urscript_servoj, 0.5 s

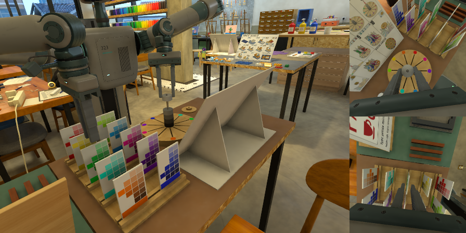R joints 110 57 -104 100 -79 92 133, 592 -379 168, -1 0 -100, -100 1 1, 21. L joints 114 22 -104 123 -93 61 57, 517 -26 166, 26 -26 -93, -72 -70 0, 40. Torso joints 616. Base. Camera 1090 -546 431, -65 63 -43, 71 70 -6
servoj([1.9259, 0.9903, -1.8111, 1.7502, -1.3721, 1.5977, 2.3226]) # right
rq_move(213) # right
servoj([1.9894, 0.3875, -1.8207, 2.1480, -1.6177, 1.0720, 1.0006]) # left
rq_move(175) # left
set_torso([0.616])
set_base([0.000, 0.000, 0.0000])

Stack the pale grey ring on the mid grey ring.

servoj([1.9427, 0.3752, -1.8653, 2.1634, -1.7071, 1.0455, 1.0484]) # left
rq_move(194) # left
set_base([0.000, 0.000, 0.0001])
